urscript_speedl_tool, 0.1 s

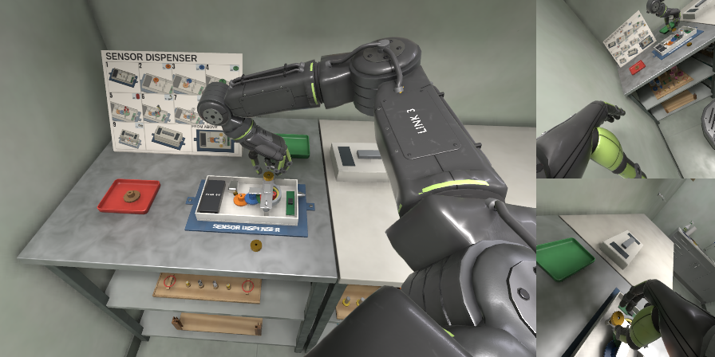R 2 453 483, -2 100 1, 100 2 10, 31, tips 15 24 124, 23 70 125, 6 69 125, -10 41 64, -22 39 57. L -480 269 -124, 0 100 0, 7 0 -100, 96, tips 15 12 123, 21 -106 124, 4 -106 125, -13 -107 122, -28 -104 102. Base. Head -36 45. Camera 1344, 0 71 71, 100 0 0

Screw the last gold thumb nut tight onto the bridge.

speedl(in_tool([-0.056, -0.021, -0.035, 0.01, 0.00, -0.96]), a=5) # right
rq_move(172) # right
set_thumb([0.000, 0.000, 0.000]) # right
set_index([0.000, 0.000, 0.000]) # right
set_middle([0.000, 0.000, 0.000]) # right
set_ring([0.000, 0.000, 0.000]) # right
set_little([0.002, -0.004, 0.011]) # right
speedl(in_tool([0.000, 0.000, 0.000, 0.00, 0.00, 0.00]), a=5) # left
rq_move(0) # left
set_thumb([0.000, 0.000, 0.000]) # left
set_index([0.000, 0.000, 0.000]) # left
set_middle([0.000, 0.000, 0.000]) # left
set_ring([0.000, 0.000, 0.000]) # left
set_little([0.000, 0.000, 0.000]) # left
set_base([0.000, 0.000, 0.00])
set_head([0.00, 0.00])
